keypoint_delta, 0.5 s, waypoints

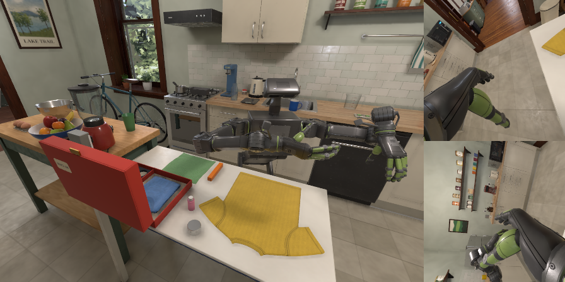R 385 278 592, 90 -35 27, 39 32 -86, 96, tips 15 -12 123, 21 106 124, 4 106 125, -13 107 122, -28 104 102. L 675 441 628, 0 100 0, 3 0 100, 96, tips 15 12 123, 21 -106 124, 4 -106 125, -13 -107 122, -28 -104 102. Base. Camera 1469, 0 45 89, 100 -1 0

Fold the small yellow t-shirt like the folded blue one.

R464529485357359295395421359t500500500 L500500500 B500500500
